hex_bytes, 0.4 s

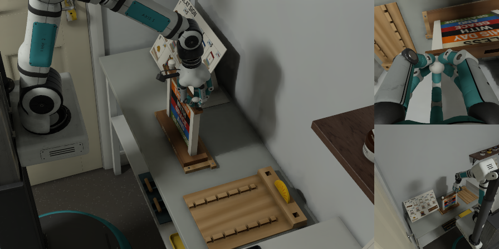R 71 1078 1253, 13 99 3, 65 -11 75, 19, tips 0 -17 145, 17 -5 146, 11 15 146, -10 14 146, -17 -5 146. Base. Camera 1360, 3 69 73, 100 -4 0

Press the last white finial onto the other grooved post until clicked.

7EF8128199368DA7FEF7F800800800800800800800800800800800800800800800800800800
